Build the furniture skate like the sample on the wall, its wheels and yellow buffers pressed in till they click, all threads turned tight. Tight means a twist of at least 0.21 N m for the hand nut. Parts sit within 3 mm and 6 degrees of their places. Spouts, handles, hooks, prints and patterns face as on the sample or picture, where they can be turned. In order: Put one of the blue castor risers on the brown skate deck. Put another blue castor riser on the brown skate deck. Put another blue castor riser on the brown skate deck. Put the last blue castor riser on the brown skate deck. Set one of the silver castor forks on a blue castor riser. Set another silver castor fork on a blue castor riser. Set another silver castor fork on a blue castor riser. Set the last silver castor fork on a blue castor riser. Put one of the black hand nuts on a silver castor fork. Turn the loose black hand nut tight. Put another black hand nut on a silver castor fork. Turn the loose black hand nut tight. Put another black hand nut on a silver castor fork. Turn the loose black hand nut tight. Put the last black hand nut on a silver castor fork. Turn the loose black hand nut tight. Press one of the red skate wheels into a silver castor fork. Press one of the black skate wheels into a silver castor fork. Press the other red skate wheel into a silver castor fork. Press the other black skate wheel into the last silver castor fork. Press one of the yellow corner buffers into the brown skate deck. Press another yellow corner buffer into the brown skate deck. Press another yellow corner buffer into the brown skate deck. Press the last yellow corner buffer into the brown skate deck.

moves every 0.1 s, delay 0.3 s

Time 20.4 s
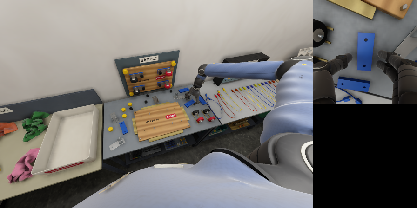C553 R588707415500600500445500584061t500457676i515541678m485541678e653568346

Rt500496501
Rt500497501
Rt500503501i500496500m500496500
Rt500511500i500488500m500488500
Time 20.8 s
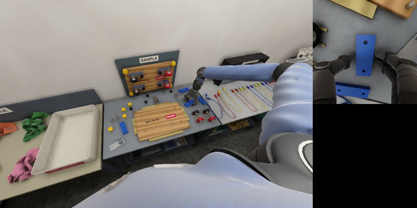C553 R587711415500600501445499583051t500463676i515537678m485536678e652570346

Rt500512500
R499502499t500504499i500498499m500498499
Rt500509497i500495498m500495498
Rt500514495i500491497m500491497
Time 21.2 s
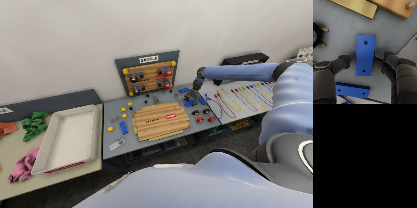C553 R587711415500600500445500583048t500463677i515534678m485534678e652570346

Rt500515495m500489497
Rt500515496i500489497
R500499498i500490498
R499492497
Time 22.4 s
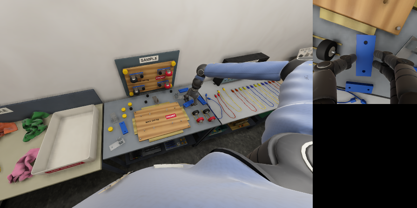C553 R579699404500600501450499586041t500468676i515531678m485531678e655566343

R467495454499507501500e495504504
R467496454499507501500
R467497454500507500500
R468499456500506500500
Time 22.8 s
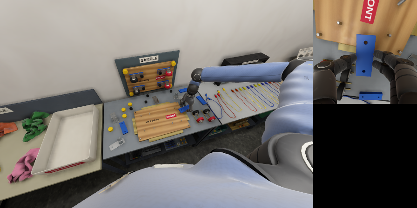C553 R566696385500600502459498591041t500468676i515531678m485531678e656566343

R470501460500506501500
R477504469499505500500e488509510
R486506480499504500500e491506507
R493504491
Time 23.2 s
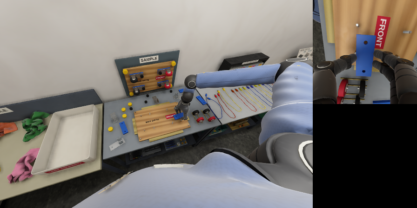C553 R552695366500600502468498595041t500468676i515531678m485531678e651570347

R498501496
hold
hold
hold
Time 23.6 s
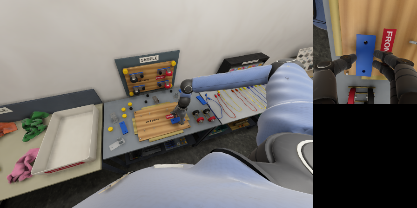C553 R547697358500600502473498596041t500468676i515531678m485531678e647573351

R498499499
R497501498
R498503498
R499504498
R499504498
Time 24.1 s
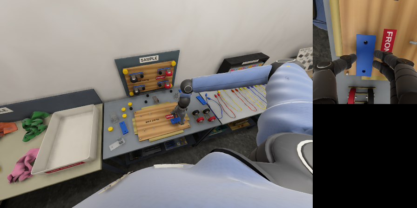C553 R547698358500600502473498596041t500468676i515531678m485531678e647573351

R499504498
R499504499
R499504499
R499504499
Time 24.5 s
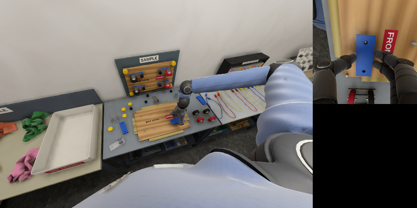C553 R546700358500600501473499596041t500468676i515531678m485531678e646574351

R500504499
R500504499
R500504499
R499504499
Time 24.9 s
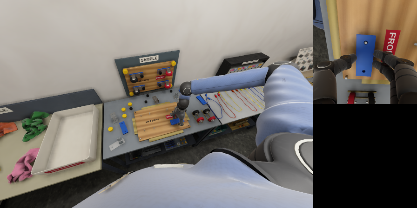C553 R546702358500600501473499596041t500468676i515531678m485531678e646576351

R499504499t500513497i500489497
R499504499
R499503499
R499498499
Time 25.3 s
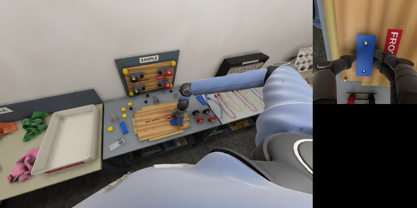C553 R546705358500600502473499596041t500468676i515531678m485531678e645577351

hold
hold
hold
hold
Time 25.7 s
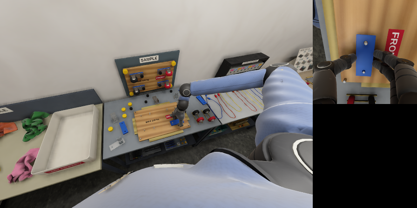C553 R546706358500600501473499596041t500467676i515531678m485531678e645578351

hold
R499499498t500513497i500490498m500490498
R499500499t500506499i500496499m500496499
Rt500499500i500501500m500501500
R499499499t500498500i500502500m500502500
R499497498t500497500i500503500m500503500
R500493499t500496500i500503500m500503500
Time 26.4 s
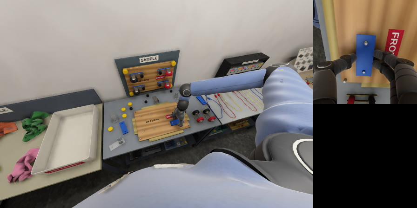C553 R546706358500600501473499596041t500467676i515531678m485531678e645578351

R505482504500499500500t500490500i500509500m500509500
R511472509t500483500i500517500m500517500
R521471518t500477500i500524500m500524500
R529476527500499500500t500474500i500527500m500527500
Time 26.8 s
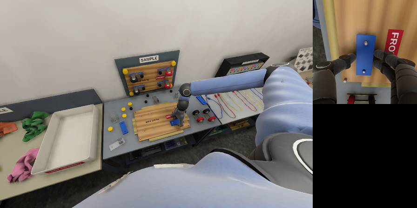C553 R546705358500600501473499596047t500464676i515534678m485534678e646577350

R535484531500498499500t500472500i500528500m500528500e523482481
R537489533500498499500i500522500m500522500e520485482
R537493534500498499500t500487500e519490482
R537496534500498500500e515492484
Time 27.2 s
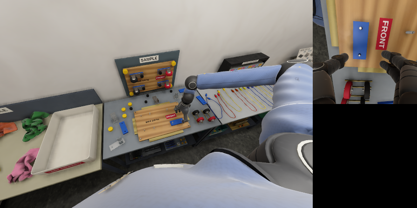C553 R555694366499600501471499596093t500441677i515557678m485557678e654570345

R537497533500498500500
R537496533500498499500
R537496533501498499500
R537496533501498500500
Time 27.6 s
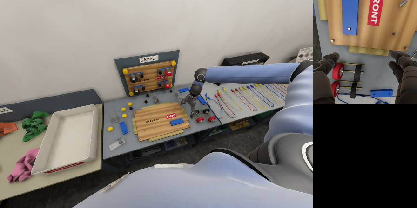C553 R571691381500600501468499595135t500420677i515578678m485578679e661564338

R537497533e505494495
R537497533500498499500
R537497533
R537499533501498499500
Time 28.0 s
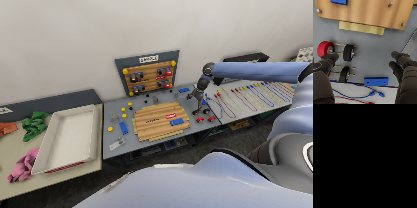C553 R588691396500600500465500594136t500419677i515578678m485578679e665563333

R537504532501498499500
R535509531501498500500
R530518527501498500500
R523524522501498499500e487509514
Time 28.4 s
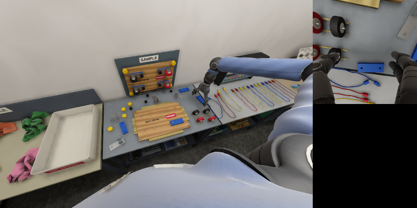C553 R604690412500600500462500593136t500419677i515578678m485578679e665561333

R513524513501498499500
R505519505
R500511499501499499500
R499502498
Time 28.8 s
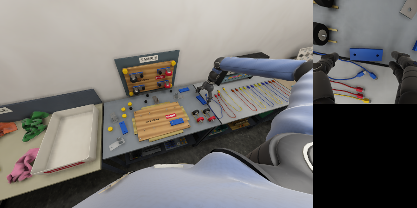C553 R618698424499600499459500591136t500419677i515578678m485578679e661564337

hold
hold
hold
hold
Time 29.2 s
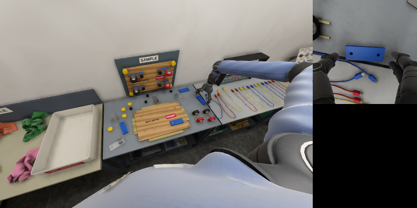C553 R620704425500600500458500591136t500419677i515578678m485578679e660566338

R499505499t500505500i500496500m500496500
R498512499
R498515499t500503500i500501500m500500499
R499515499t500503500i500499500m500499500
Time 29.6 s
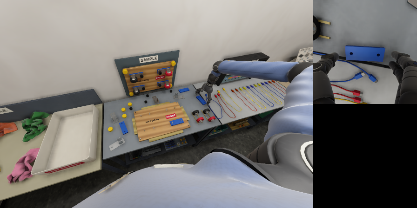C553 R620705425500600500458500591136t500419677i515578678m485578679e660566338

R500509498t500500499
Rt500502501i500496501m500496501
R499501499500500500500t500510502i500490501m500490501
Rt500516503i500485502m500486502
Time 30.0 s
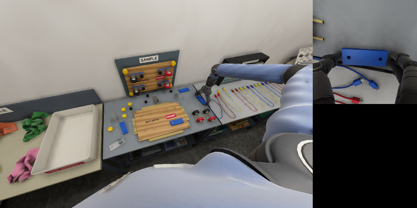C553 R619711425500600500458500591130t500424677i515577678m485576678e658569339

Rt500516502
R499502498t500515501i500489501m500489501
Ri500491501m500490501
Rt500513500i500490500m500489500
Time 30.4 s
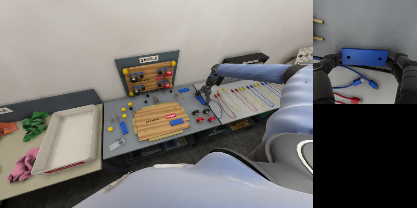C553 R620711426500600500458500591118t500429678i515569679m485569679e658570340

R499501497t500514500i500489500m500488500
R497495497500499500500t500515500i500488500m500487500
R492487496500497500500i500487501m500486501
R483481493500493500500
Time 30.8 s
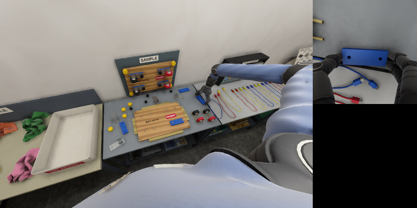C553 R620711426500600500458500591115t500431677i515569679m485568679e658570340

R474479489500488500500e499491503
R465482485500483500500e496493506
R457485483500480500500e493495509
R453489482499479500500e490498511
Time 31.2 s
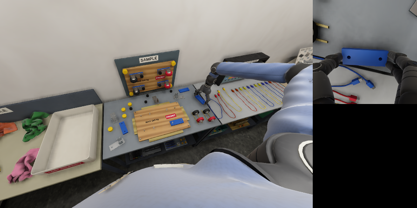C553 R614706423500600500451500587115t500431677i515568678m485568678e659568338

R451491482499478500500e487499514
R450493481500477500500e486498515
R450493480500478500500
R450492481500478501500
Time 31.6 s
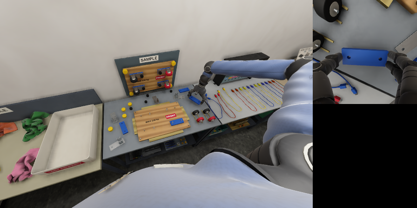C553 R596701417500600500427500568115t500430677i515568678m485568678e658564341

R450493481499477501500
R451493481499477500500
R451493481500478500500e478499519
R450494481500477500500e476498520
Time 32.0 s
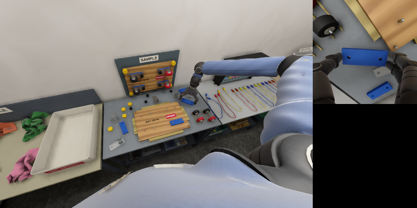C553 R575698409499600500408499540115t500430677i515568678m485568678e652563347

R450495481500477500500e475499520
R452496482500477501500e474502519
R457498484500478501500e475504517
R468502487500483500500e481503513
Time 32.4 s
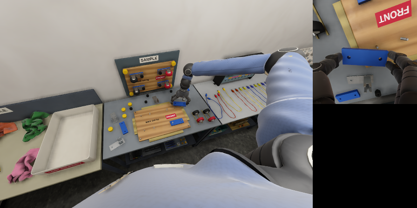C553 R554696401499600500400499505115t500430677i515568678m485568678e642563356

R480504491500488500500
R491503496500494500500
R497500498500498501500
hold
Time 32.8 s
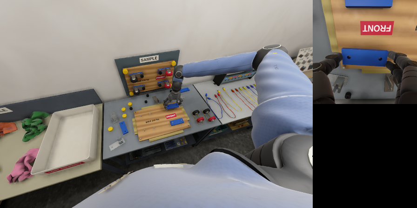C553 R538697395499600500403499476115t500430677i515568678m485568678e632564363

R500498499
hold
R499500498500500499500
R499501497501500499500
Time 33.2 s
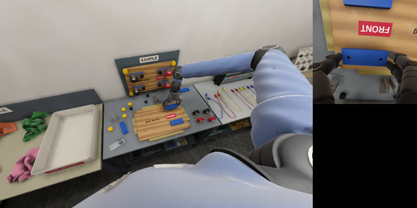C553 R536697394498600500404498473115t500430677i515568678m485568678e630564364

R499502497
R500503498
R500504498
R499504499
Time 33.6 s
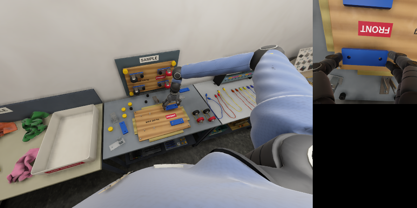C553 R536698394499600501404499473115t500430677i515568678m485568678e630565364

R499505499
R499505498
R500504498
R500503499
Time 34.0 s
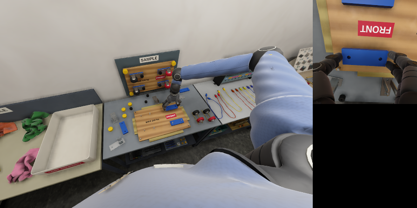C553 R536701394499600501404499473115t500430677i515568678m485568678e629566364

R499504498
R499504498
R499504498
R499505498
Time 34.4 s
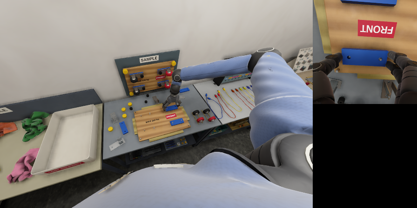C553 R536703394499600501404499473115t500430677i515568678m485568678e629567364

R499505498
R500503498
hold
R499498499
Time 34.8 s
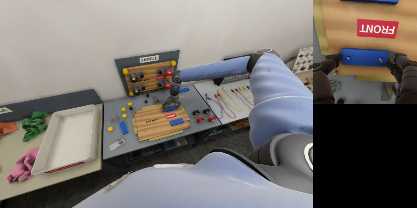C553 R536706394499600501404499472115t500430677i515568678m485568678e628569364

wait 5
R500499498t500511501i500492501m500491501
R500500498t500503500i500498500m500497500
Rt500499500i500501500m500501500
R500498499t500498500i500502500m500502500
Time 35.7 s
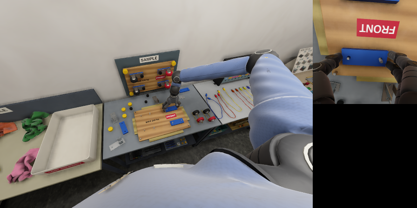C553 R536706394499600501404499473115t500430677i515568678m485568678e628569365

R500496499t500497500i500503500m500503500
R500492500t500495500i500505500m500504500
R504481504t500491500i500509500m500509500
R511470511t500493500
